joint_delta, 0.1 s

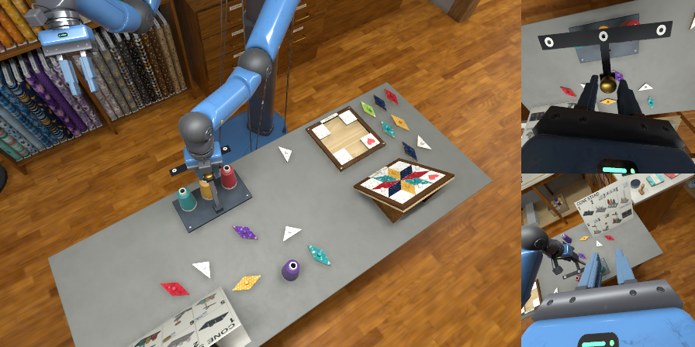R joints -8 64 80 24 -102 162, 757 -38 1462, 55 47 -69, 64 -77 -1, 28. L joints -1 55 55 0 -110 38, 708 207 1176, -1 0 -100, -60 80 0, 36. Torso joints 840. Base. Camera 1051 524 2005, -43 -19 -88, -42 91 1

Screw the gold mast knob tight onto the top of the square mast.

L500497506499501770500 B500500500
